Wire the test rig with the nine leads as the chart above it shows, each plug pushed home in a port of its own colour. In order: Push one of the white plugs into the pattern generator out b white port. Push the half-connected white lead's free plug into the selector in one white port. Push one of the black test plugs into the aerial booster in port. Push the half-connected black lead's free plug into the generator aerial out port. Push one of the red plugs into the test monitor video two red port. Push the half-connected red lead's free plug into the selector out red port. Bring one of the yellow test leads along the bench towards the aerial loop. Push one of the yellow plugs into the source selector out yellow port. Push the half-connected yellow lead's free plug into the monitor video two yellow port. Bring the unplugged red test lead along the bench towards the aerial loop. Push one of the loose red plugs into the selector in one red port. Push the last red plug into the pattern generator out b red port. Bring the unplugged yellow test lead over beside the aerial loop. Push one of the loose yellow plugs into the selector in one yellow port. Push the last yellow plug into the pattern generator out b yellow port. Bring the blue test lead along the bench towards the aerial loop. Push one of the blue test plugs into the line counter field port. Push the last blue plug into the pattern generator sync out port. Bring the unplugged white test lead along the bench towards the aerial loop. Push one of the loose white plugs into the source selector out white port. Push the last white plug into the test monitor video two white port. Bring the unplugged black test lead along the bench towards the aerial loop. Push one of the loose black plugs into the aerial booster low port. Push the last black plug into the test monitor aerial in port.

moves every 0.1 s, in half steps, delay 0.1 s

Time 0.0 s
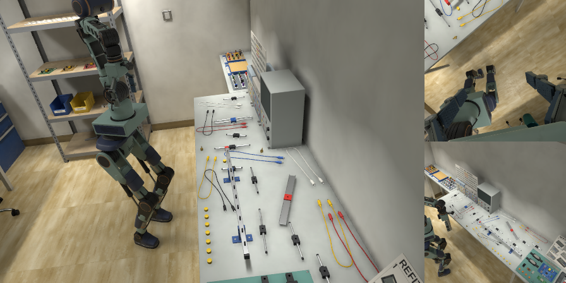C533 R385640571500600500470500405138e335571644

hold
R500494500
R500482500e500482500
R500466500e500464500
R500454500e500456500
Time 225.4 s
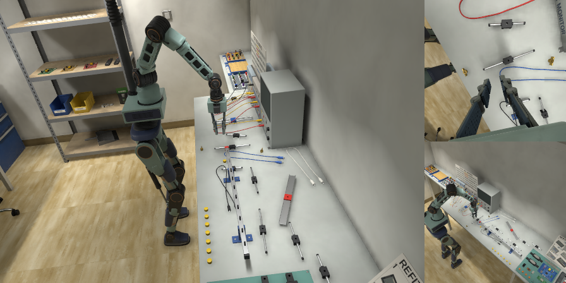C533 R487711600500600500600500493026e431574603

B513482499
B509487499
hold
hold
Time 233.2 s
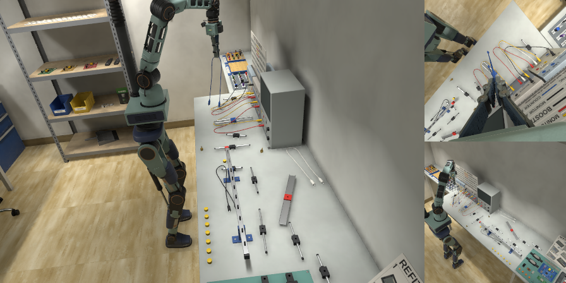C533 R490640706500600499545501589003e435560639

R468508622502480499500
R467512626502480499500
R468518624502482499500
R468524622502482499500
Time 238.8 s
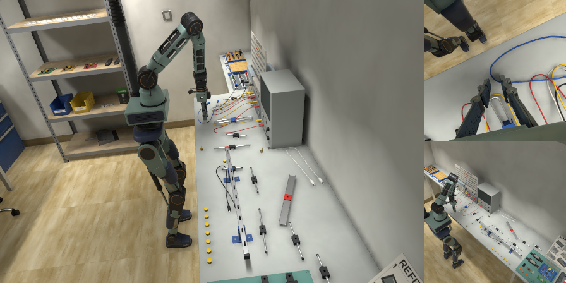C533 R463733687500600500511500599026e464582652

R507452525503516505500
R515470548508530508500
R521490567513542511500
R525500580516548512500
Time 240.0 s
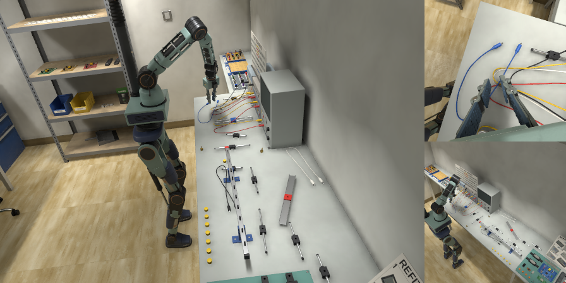C533 R475724727492595529585491552026e469589653

R525500580515550511500
R524502576515550511500
R521504573515548509500
R518506560514542507500
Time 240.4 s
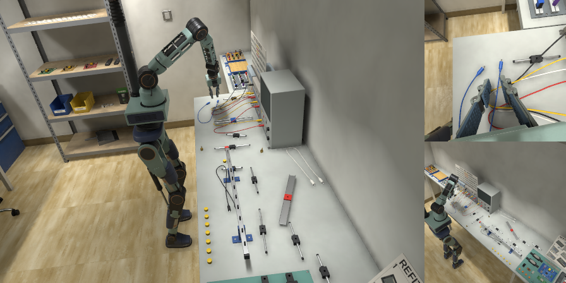C533 R481724744497591541599496516026e469592662

R513510544512536505500
R509514527509526504500
R504516514506518500500
hold
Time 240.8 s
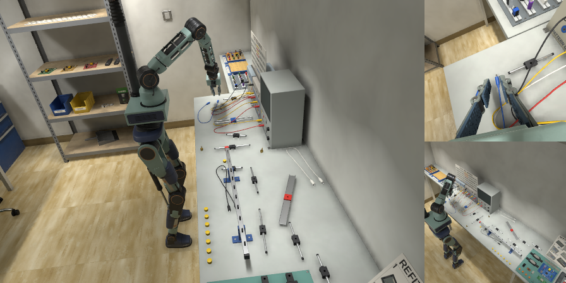C533 R484726755505587548599500489026e467594672

R500502500
R501500498500500500500
hold
R498504501500500500497
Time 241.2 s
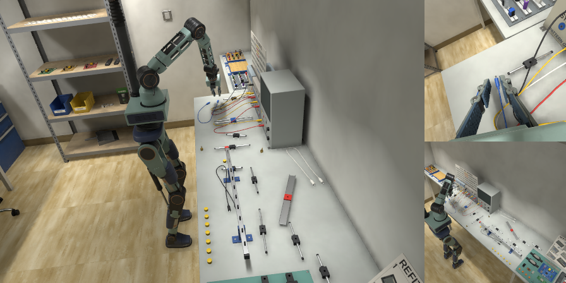C533 R484728755508587549599500485026e466594674

R498520501
R500538500500502500500
R500548500
R500550500
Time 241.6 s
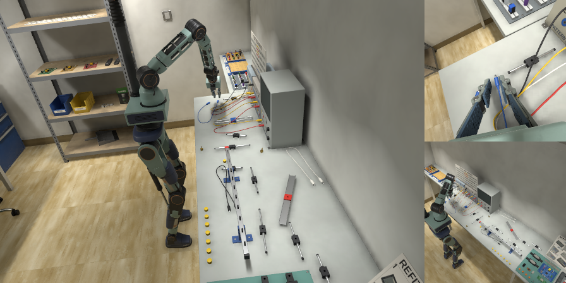C533 R484732755508587549599500485023e467596676

R500540500
R500532500
R500516500
hold
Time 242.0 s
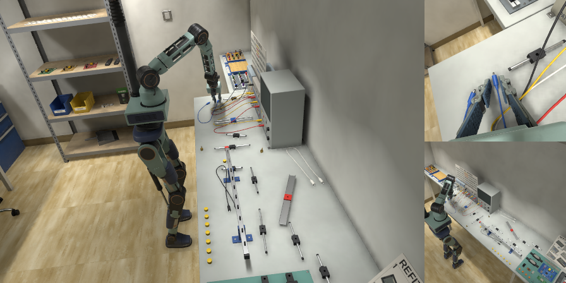C533 R484741755508587549599500484023e469603680

R500506500498500501490
R500506500498500501490
R500506500500500500490
R502506499500500500483
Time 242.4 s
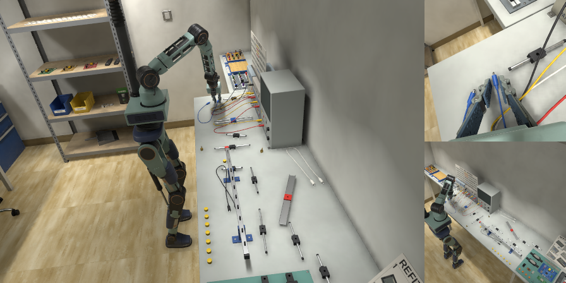C533 R484741755508587549599500484017e469603680

hold
hold
hold
hold
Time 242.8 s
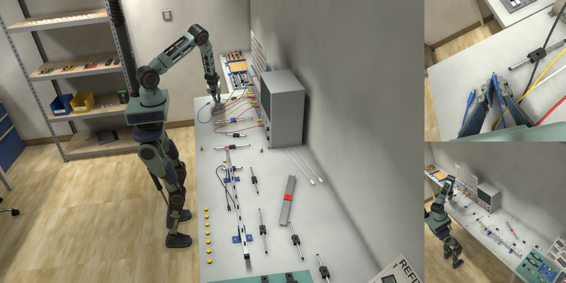C533 R484741755508586550599500484011e469603680

hold
hold
R499484490
R499460482500502500500
R503430479500510500500
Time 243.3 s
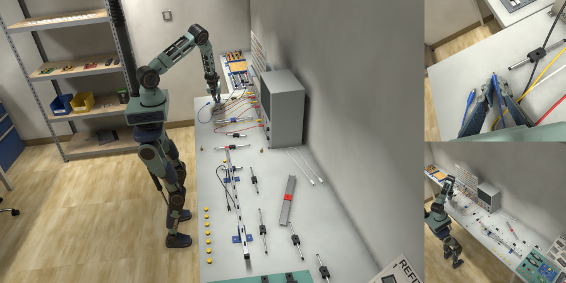C533 R484740754508587549599500484011e469602679

R509412479499518502500
R521402486499534502500
R533396491498548501500
R539394498498556501500
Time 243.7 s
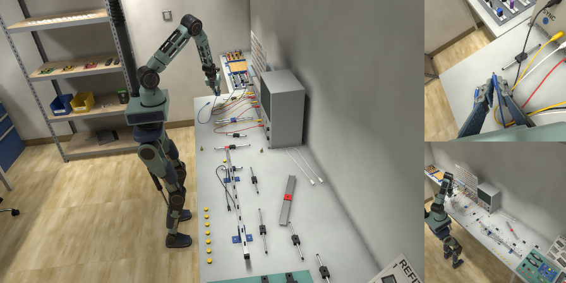C533 R486722750515587548595501470011e460586675

R541396500498558501500
R543404499498558501500
R545408499498560501500
R549420498498558499500
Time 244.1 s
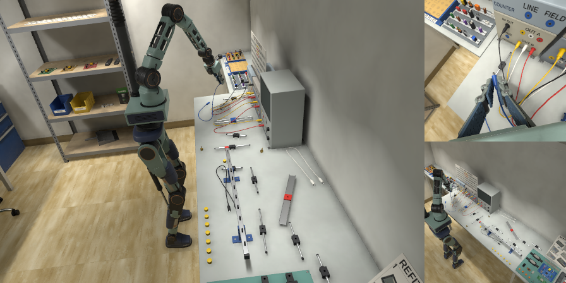C533 R495700749532587537574501433011e436571682

R554434494499560498500
R563464490499558498500
R571494486498556499500
R580526483498550499500
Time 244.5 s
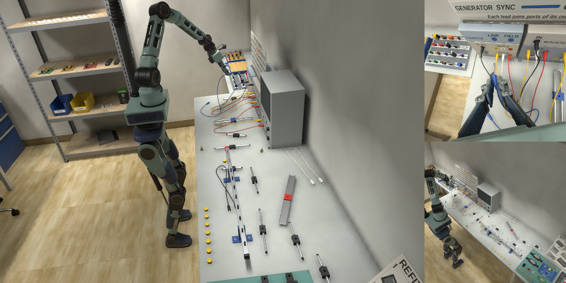C533 R507687748544588519539501408011e420572693

R584546482499542498500
R579550488500528500500
R571544494500514500500
R554532500
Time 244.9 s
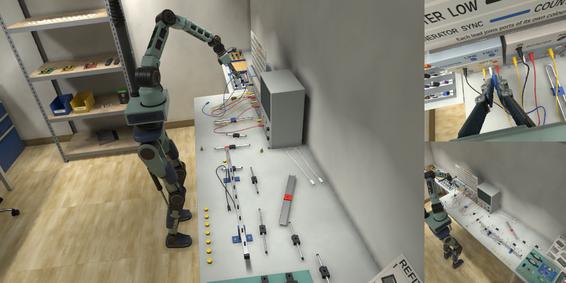C533 R524694744547588504508500400011e426586706

R537522501501500498500
R521512501
hold
hold
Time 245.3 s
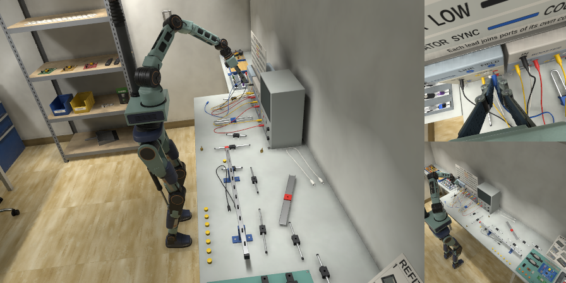C533 R533700745548588503506500400011e433593708

hold
hold
R508498500
R516498500499500498500
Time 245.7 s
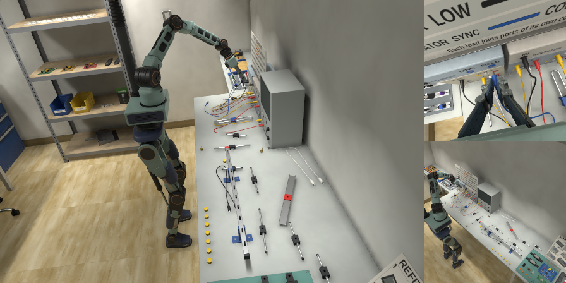C533 R533700745548588503506500400011e433593708

R518500499
R515500500
R513500501
R517500502
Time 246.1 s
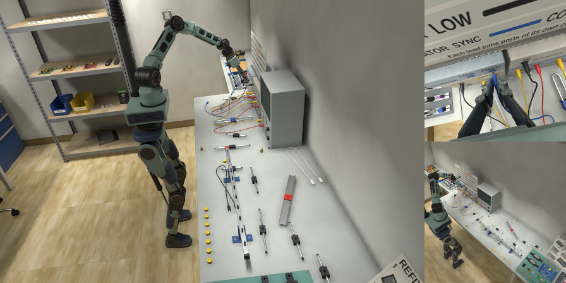C533 R537699745549587503506500400011e435594708

R519498501501500498500
R521498501501500496500
R525496502
R527496501500500494500
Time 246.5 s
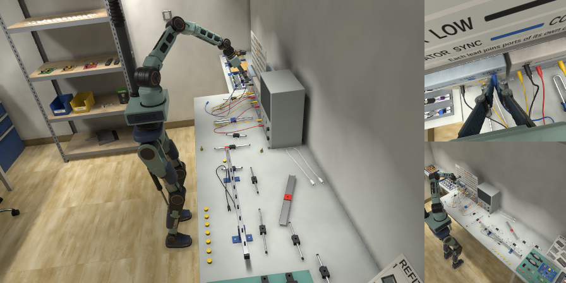C533 R538699745549587503506500400011e436595708

R527496501
R523496500
R510496499501500498500
R500498500
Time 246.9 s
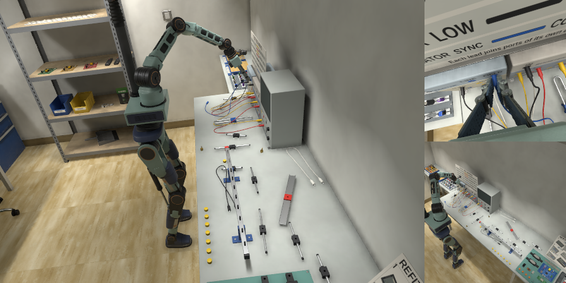C533 R540699745549587503506500400011e437596708

R496498499502500499500
R493498498
R493498498
hold
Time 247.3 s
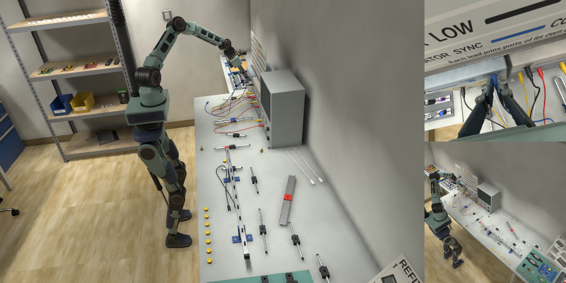C533 R540699745549587504506501400011e437595707

hold
R494498500499500502510
R492498500499500502508
R496498499
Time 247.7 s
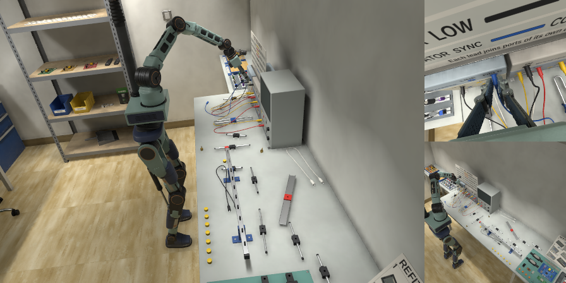C533 R539699745549587503507500400018e437595707

hold
R494494500
R479480499
R463464499500500500507
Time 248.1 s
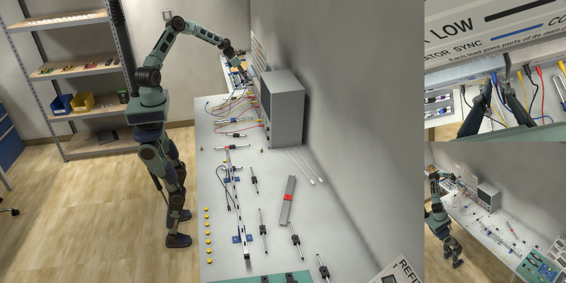C533 R537698745549587503506500400019e436594707

R448452499500498500500
R426460503499486498500
R401478509501472496500
R386494513503464495500
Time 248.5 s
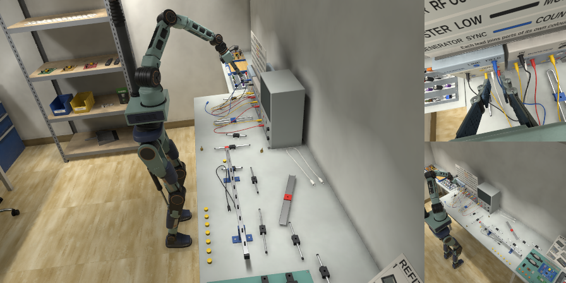C533 R524690745549587508514501401026e426584704

R382500516503462495500
R378502517501460496500
R380502517501460496500
R380504517501460496500
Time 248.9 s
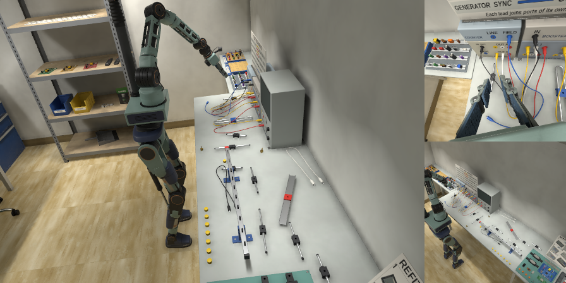C533 R498690749549584524542501409026e413571695

R380506515503458495500
R392518514503458495500
R407540514503454497500
R433562511503456497500
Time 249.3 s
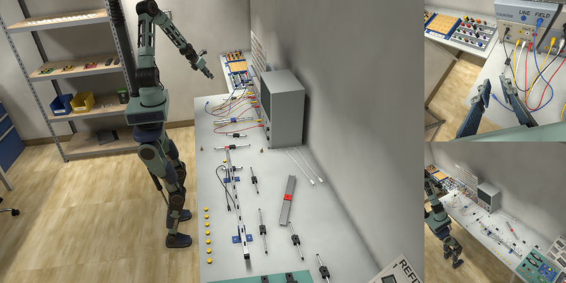C533 R473692752542581540569500427026e405565688

R458578507503460497500
R478584504504466499500
R492584502504470501500
R498586501504472501500e566564549
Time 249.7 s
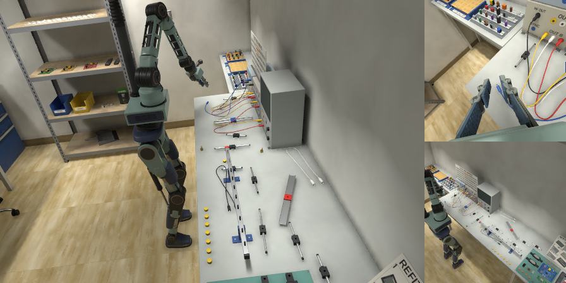C533 R464709753531579553587500450026e415571693

R500582500504472499500
R500568500504476499500
R501552498502482499500
R502530499502490499500
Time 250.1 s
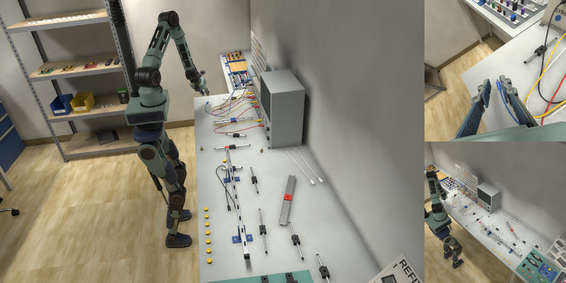C533 R464725753520577560595501467026e429585703

R500512500
hold
hold
R502520501500500500497
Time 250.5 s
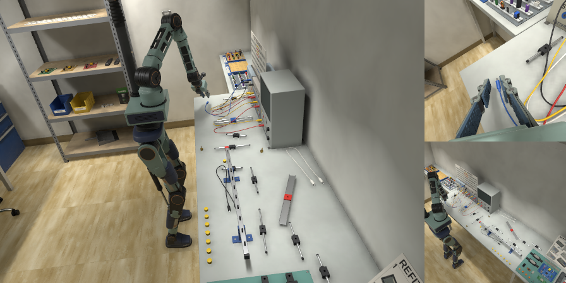C533 R464728753519577561595501470026e432588705

R502540501
R503550503499500498500
R501550504
R501540502e503540526
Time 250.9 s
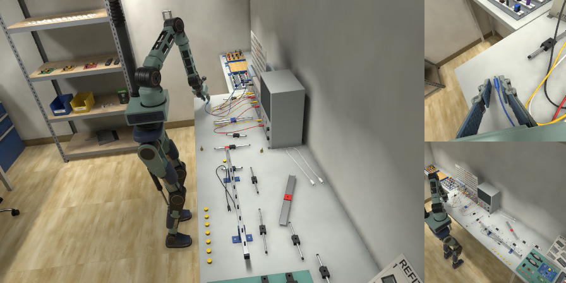C533 R464736754519577561596500471023e434595709

R500530500e501530518
R500516500e500516508
Re501506502
R500508500498500501490
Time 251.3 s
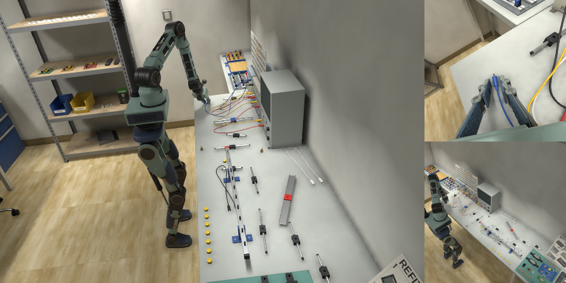C533 R465741754519576562596500471023e434601712

R500508500498500501490
R500508500498500501490
R501508498498500501491
R501508498498500501493
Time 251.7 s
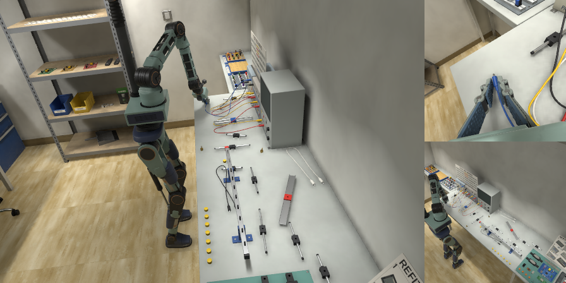C533 R464741754519576562596500471012e434601712

R501508498498502501494
R501508498498502501494
R501508498498500501494
hold
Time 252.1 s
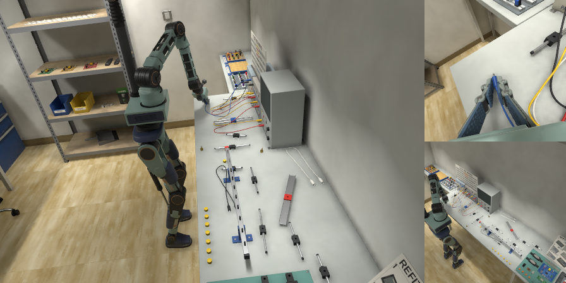C533 R464741754519576562595500470011e434601712

hold
R499488490
R498466484498502501500
R505434488500508500500
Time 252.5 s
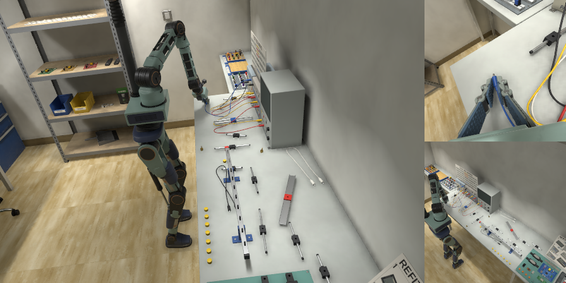C533 R464739753519577561595500470011e434600712

R518414497500516500500e467422461
R538408519500528500500
R556408541500540500500
R568410555500548500500
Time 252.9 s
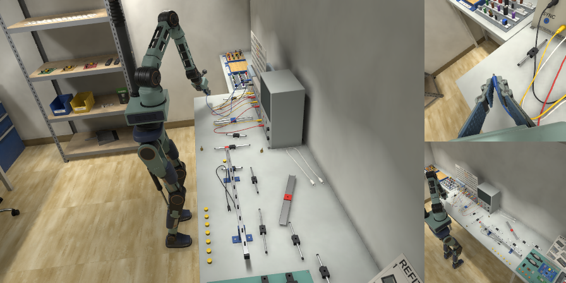C533 R470721754529577558589500455011e428585704

R571414558499550498500
R575426559499552498500
R581442564499554498500
R585468567499556498500
